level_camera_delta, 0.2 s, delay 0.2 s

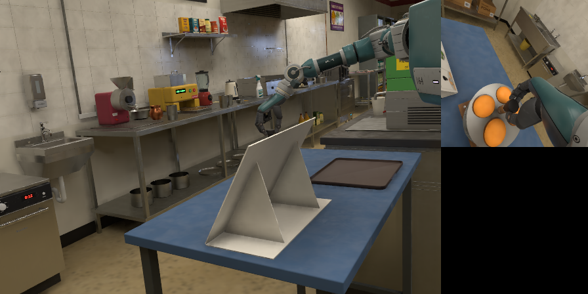R 161 243 1434, 1 100 2, -100 1 -1, 25, tips 15 26 125, 23 66 126, 6 66 125, -10 43 56, -22 42 51. Base. Camera 440, -2 20 98, 100 9 0

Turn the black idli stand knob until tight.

R499499500500500500485t502510498i499494499m500497499r500500500l501499500 B500500500
